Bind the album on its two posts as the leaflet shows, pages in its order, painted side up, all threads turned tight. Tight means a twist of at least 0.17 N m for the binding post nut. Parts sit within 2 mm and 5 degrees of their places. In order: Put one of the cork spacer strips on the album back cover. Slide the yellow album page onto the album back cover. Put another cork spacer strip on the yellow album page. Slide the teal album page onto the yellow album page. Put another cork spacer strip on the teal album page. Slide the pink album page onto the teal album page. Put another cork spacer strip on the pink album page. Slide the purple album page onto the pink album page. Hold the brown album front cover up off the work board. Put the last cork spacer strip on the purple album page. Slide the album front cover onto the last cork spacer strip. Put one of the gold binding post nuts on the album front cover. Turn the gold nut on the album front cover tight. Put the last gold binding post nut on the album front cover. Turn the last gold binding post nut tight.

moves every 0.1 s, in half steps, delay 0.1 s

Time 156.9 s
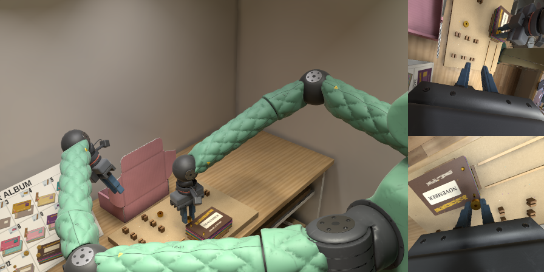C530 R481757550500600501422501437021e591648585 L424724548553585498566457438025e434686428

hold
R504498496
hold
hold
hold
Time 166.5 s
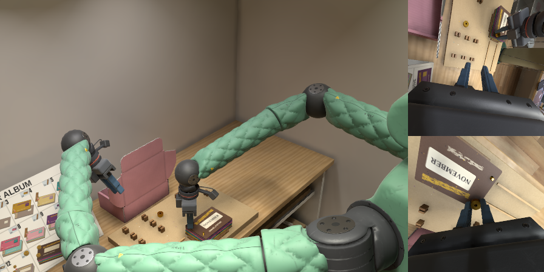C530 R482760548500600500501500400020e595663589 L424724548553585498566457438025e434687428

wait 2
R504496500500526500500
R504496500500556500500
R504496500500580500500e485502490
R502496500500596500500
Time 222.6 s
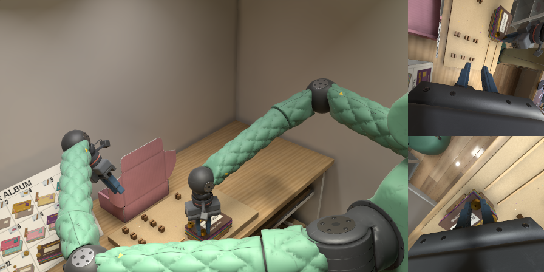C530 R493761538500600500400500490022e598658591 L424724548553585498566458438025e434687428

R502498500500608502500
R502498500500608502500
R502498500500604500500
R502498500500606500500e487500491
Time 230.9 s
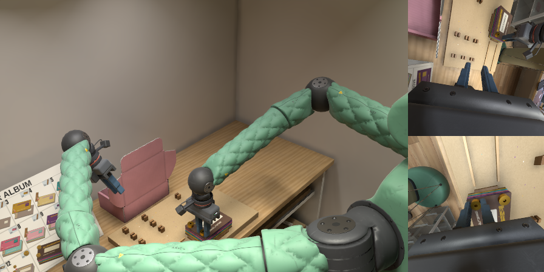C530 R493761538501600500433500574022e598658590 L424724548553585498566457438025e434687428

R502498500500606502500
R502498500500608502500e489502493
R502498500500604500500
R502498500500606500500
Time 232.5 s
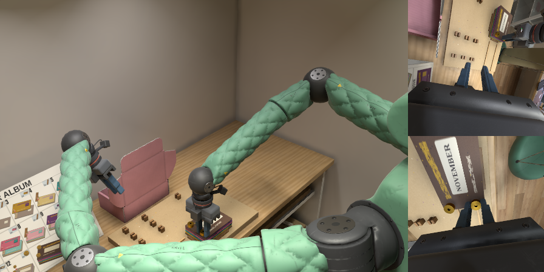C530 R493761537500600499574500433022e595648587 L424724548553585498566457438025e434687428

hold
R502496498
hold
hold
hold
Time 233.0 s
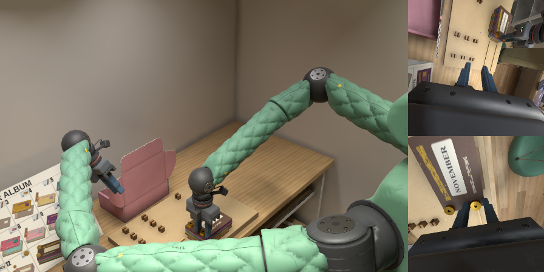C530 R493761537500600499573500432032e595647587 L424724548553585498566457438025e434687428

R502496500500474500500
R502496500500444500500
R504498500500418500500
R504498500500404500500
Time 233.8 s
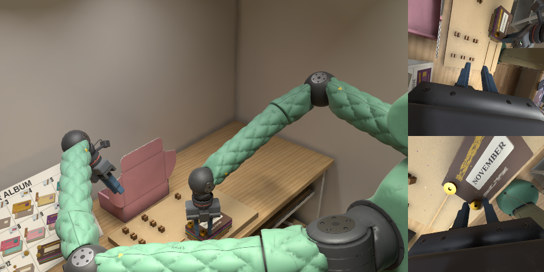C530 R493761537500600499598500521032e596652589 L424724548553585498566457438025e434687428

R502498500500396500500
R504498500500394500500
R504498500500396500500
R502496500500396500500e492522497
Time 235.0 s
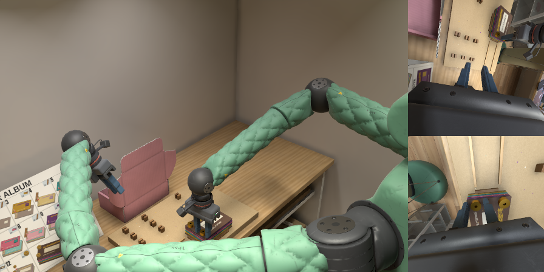C530 R493761537500600501410500543032e598659591 L424724548553585498566457438025e434687428

R502496498500394500500e494516497
R502498498500396500500
R502498500500394500500
R502498500500394500500
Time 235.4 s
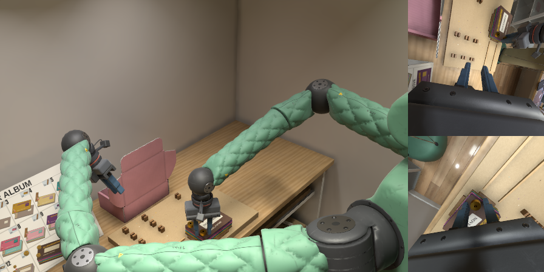C530 R493761537500600501403500475032e598660591 L424724548553585498566458438025e434686428

R504496500500396500500
R504496498500394500500e491512495
R502496498500396500500
R502498498500400500500
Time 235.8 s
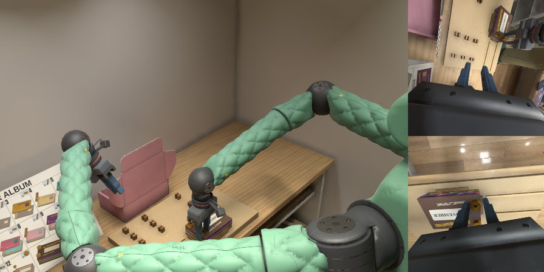C530 R493761537500600500452500412032e599661591 L424724548553585498566457438025e434687428

R504498500500412500500
R502496500500434500500
R502496500500464500500
R502496500502488500500
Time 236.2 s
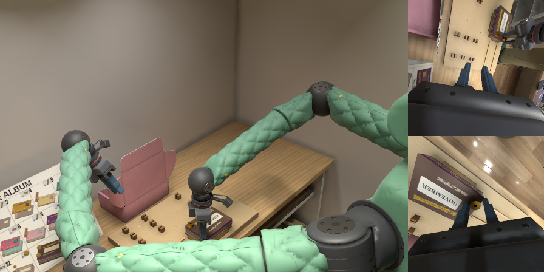C530 R493761537500600499518499402032e599663592 L424724548553585498566457438025e434687428

hold
R504496498500500500468
hold
hold
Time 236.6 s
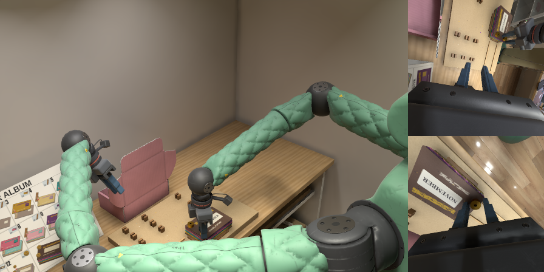C530 R493761537500600500520500402022e599662592 L424724548553585498566457438025e434687428

R502498500
hold
hold
R502498500500528502500
R502498500500556502500
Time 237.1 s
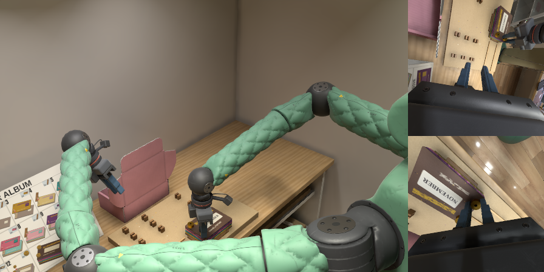C530 R493761537500600500511500401021e599662592 L424724548553585498566458438025e434687428

R502498500500580500500e489506493
R502498500500596500500
R502498498500602500500
R502498498500604500500
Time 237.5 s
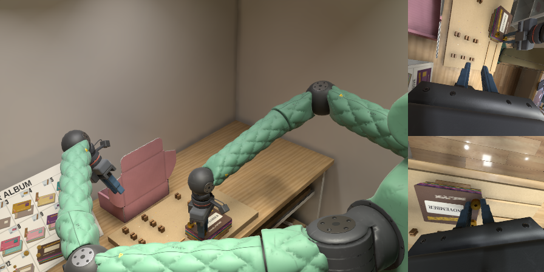C530 R493761537500600500455500411021e599661591 L424724548553585498566457438025e434687428

R502498498500604502500e489504493
R502498498500604502500
R502498498500604500500
R502498496500606502500
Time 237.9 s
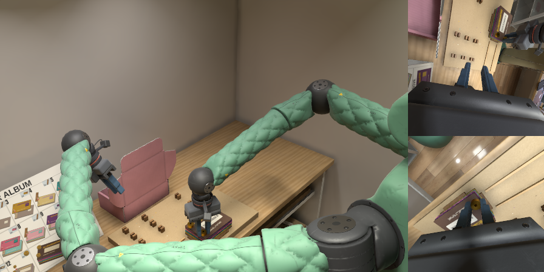C530 R493761538501600501402501480021e598660591 L424724548553585498566458438025e434686428

R502498496500604502500e489506493
R500498498498606502500
R500498498498606502500
R500498498500606502500e489506493
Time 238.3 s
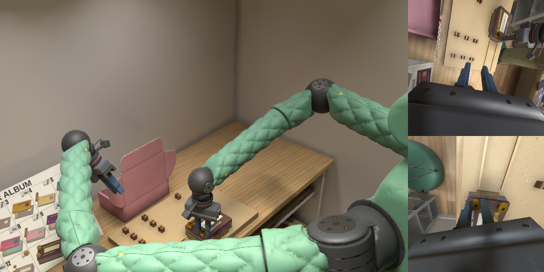C530 R493761538501600500412500547020e598659591 L424724548553585498566458438025e434686428

R500498498500604502500
R500498498500604502500
R500498498500606502500e487500491
R500498498500606502500
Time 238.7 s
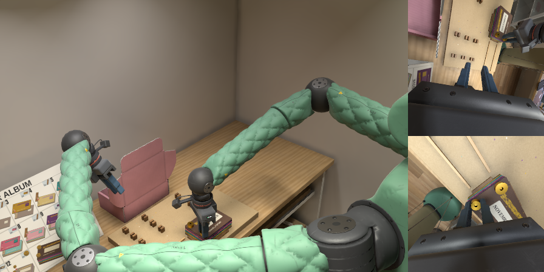C530 R493761537501600500482500598020e597657590 L424724548553585498566457438025e434687428

R500498498500604502500
R500498498500598502500
R504496500500496500500
hold
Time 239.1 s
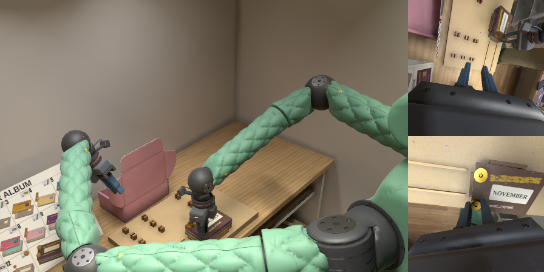C530 R493761537501600500539500592020e597656590 L424724548553585498566457438025e434687428

hold
hold
hold
R502496498500516500500
R502496498500532500500
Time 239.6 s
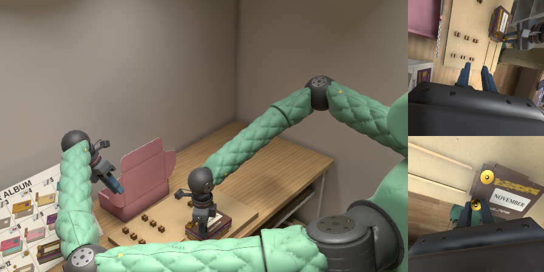C530 R493761537501600500520500598020e597656590 L424724548553585498566457438025e434687428

R502496498500538500500
R504496498500538502500e489504493
R504496500500526502500
hold
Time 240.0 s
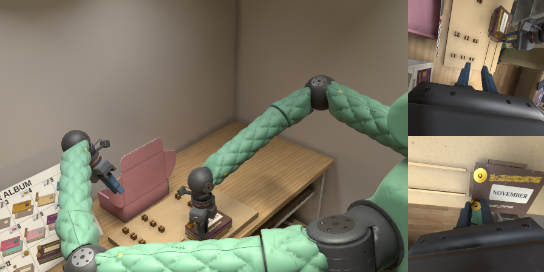C530 R493761537501600500543500590021e597655590 L424724548553585498566457438025e434687428

hold
hold
R504496498500510500500
R504496498500518500500
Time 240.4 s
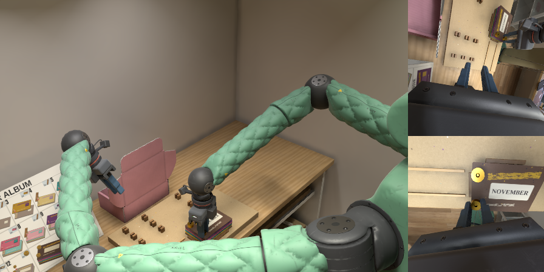C530 R493761537500600500547500588020e597655590 L424724548553585498566457438025e434687428

R504496498500522500500
R504496498500522500500
R504496500500514500500
hold
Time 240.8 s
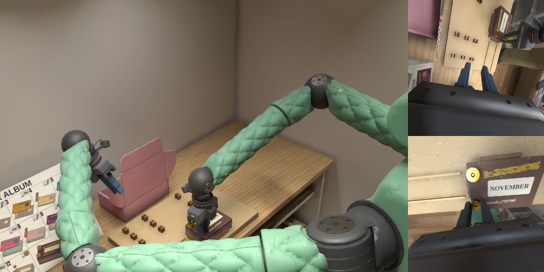C530 R493761537500600500559500581021e597654590 L424724548553585498566457438025e434687428

hold
R502496498500512500500
R502496498500520500500
R504496498500522500500
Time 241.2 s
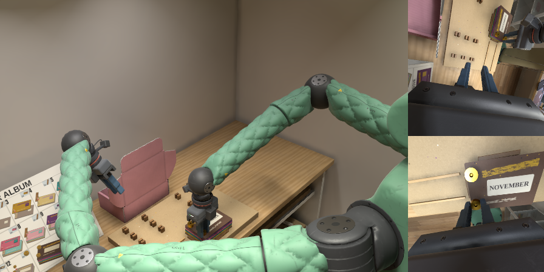C530 R493761537501600500565500576021e597654590 L424724548553585498566457438025e434687428

R504496500500522500500
R502496500
hold
R502498500500502500500
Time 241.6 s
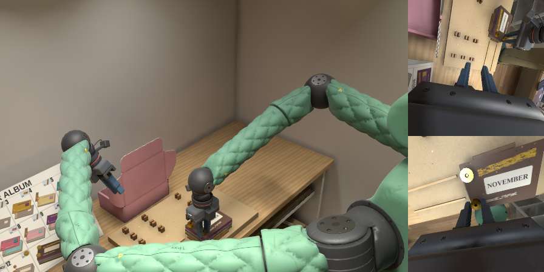C530 R493761537501600500572500569022e597654590 L424724548553585498566457438025e434687428

hold
R502496500500502500500
R502496500500510500500
R502498500500518500500
R502498500500522502500
R504496500500520502500
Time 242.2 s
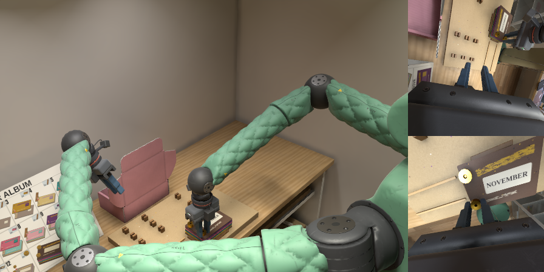C530 R493761537501600499578500563022e597654590 L424724548553585498566457438025e434687428

R504496500500514500500
hold
hold
R502496498500508500500
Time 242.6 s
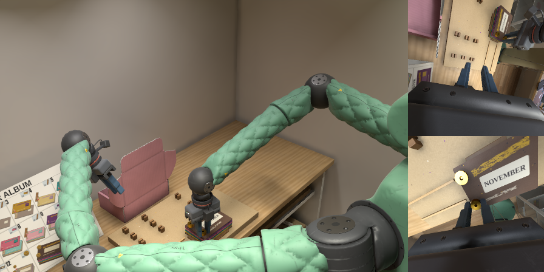C530 R493761537501600499583500556022e597654590 L424724548553585498566457438025e434687428

R502496498500518500500
R504496498500522500500
R504498500500520500500
R502498500500512500500
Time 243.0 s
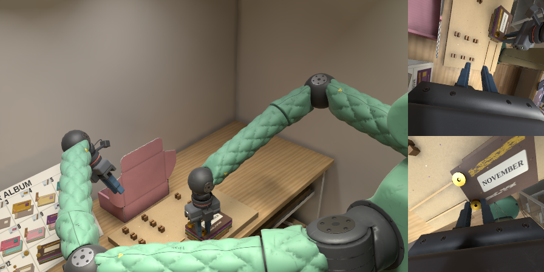C530 R493761537501600499588500548022e597654589 L424724548553585498566457438025e434687428

hold
hold
R504498500500510502500
R504498500500518502500
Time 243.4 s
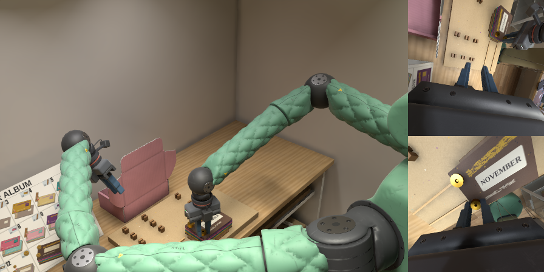C530 R493761537501600499590500543021e596654589 L424724548553585498566458438025e434687428

R504496500500520500500
R504496500500520500500
R502496500500512500500
hold
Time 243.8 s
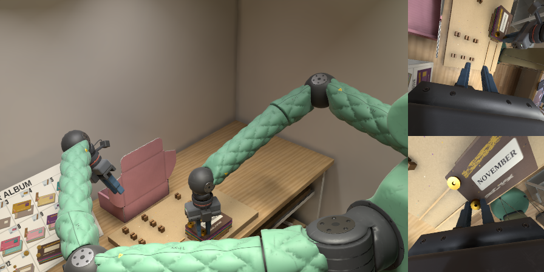C530 R493761537500600499596500529021e597653590 L424724548553585498566457438025e434687428

hold
R504498500502510500500e489506493
R504496500500518500500
R504496500500522500500
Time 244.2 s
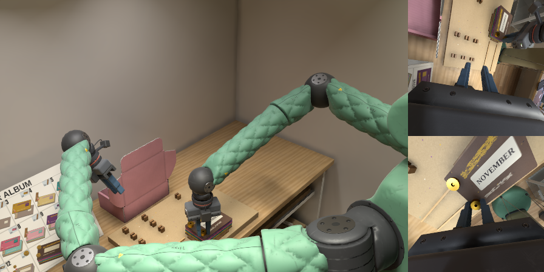C530 R493761537500600499597500525021e596653589 L424724548553585498566457438025e434687428

R504496500500522500500
hold
hold
hold
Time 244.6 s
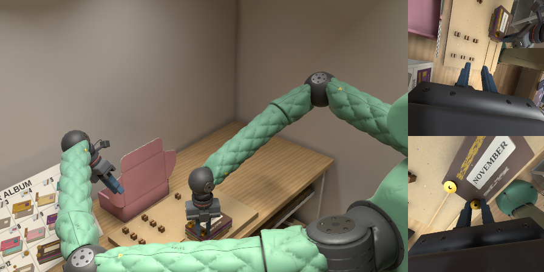C530 R493761537500600499599500513021e596652589 L424724548553585498566457438025e434687428

R504496500502504500515
hold
hold
R502496500500500500500
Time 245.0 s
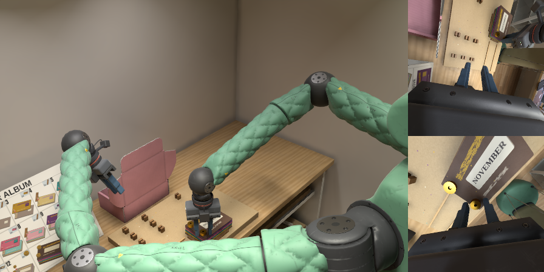C530 R493761537500600499599500512036e596652589 L424724548553585498566457438025e434687428

hold
hold
hold
R504484500
R504470500
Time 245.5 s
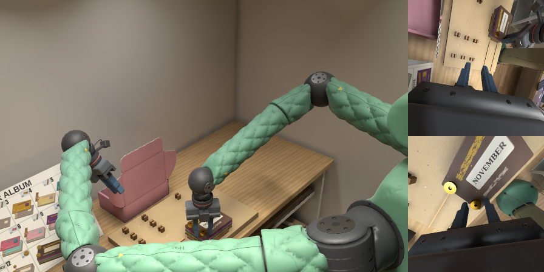C530 R493761537500600499599500512036e596652589 L424724548553585498566457438025e434687428

R506452499500498502500
R510442501500496502500
R519442504501490506500
R529446505499484510500
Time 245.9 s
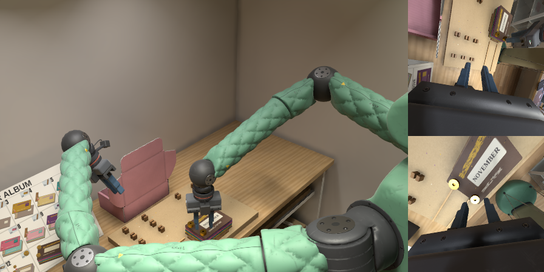C530 R494752538499600499599501514036e599647590 L424724548553585498566457438025e434687428

R539452508500478514500
R543460509500474516500e555486528
R547460509500470518500
R547462509502470518500
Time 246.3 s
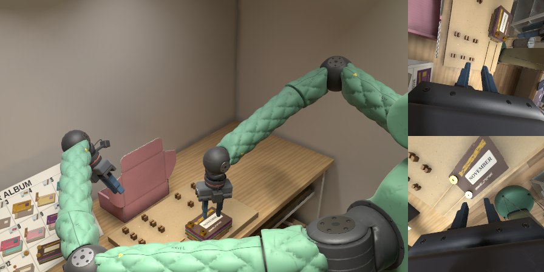C530 R501742539489599498595511529036e611640596 L424724548553585498566457438025e434687428

R545464509502472516500
R541466508500476514500
R537470506499480512500
R531476505499482510500
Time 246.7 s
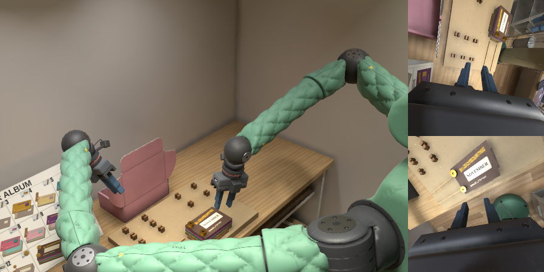C530 R511735542477597496585522548036e626637602 L424724548553585498566458438025e434687428

R523480504501486508500
R514486500501492506500
R508492499
hold
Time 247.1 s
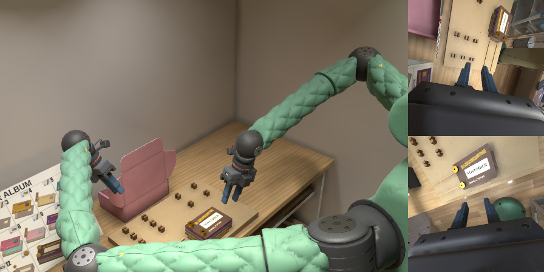C530 R515731543472596493578527557036e635637605 L424724548553585498566457438025e434687428

hold
hold
hold
hold
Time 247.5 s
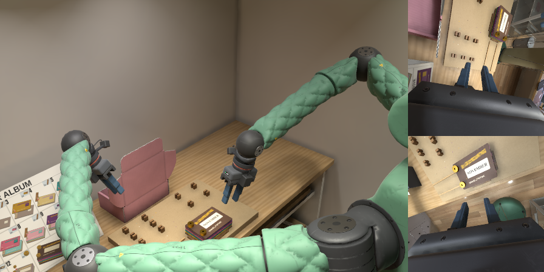C530 R515731543472596493578527557036e635637605 L424724548553585498566457438025e434687428

hold
hold
hold
hold
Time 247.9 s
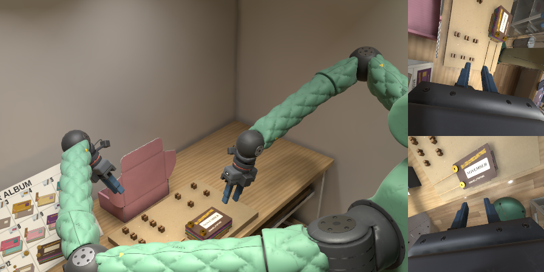C530 R515731543472596493578527557036e635637605 L424724548553585498566457438025e434687428

done
